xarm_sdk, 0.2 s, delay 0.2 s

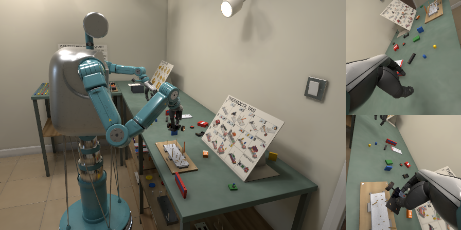R 425 -304 154, 1 0 -100, 73 69 0, 8, tips 15 31 124, 15 63 125, 6 45 62. L 441 271 112, 0 0 -100, -70 71 0, 24, tips 15 -19 124, 15 -74 126, 6 -44 74. Base. Camera 57 -1299 600, 31 88 -35, 95 -32 4
right.set_servo_cartesian([425.1, -304.0, 153.5, 179.9, 0.3, 133.3])
right.set_gripper_position(68)
right.move_thumb(15.2, 31.1, 124.0)
right.move_index(15.4, 62.8, 125.2)
right.move_middle(6.4, 44.8, 62.3)
left.set_servo_cartesian([440.8, 271.2, 112.0, 179.8, 0.0, -135.6])
left.set_gripper_position(217)
left.move_thumb(15.5, -19.3, 124.1)
left.move_index(15.5, -74.0, 125.6)
left.move_middle(6.2, -43.6, 74.0)
base.move(0.0, 0.0, 0.0)

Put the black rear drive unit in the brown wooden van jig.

right.set_servo_cartesian([418.7, -270.9, 125.4, 179.5, 0.2, 150.5])
right.set_gripper_position(0)
right.move_thumb(15.2, 38.3, 122.3)
right.move_index(16.4, 55.3, 123.2)
right.move_middle(6.4, 44.4, 63.0)
left.set_servo_cartesian([440.8, 271.2, 111.9, 179.8, 0.0, -135.6])
left.set_gripper_position(220)
left.move_thumb(15.4, -19.3, 124.1)
left.move_index(15.4, -74.2, 125.6)
left.move_middle(6.2, -42.9, 74.2)
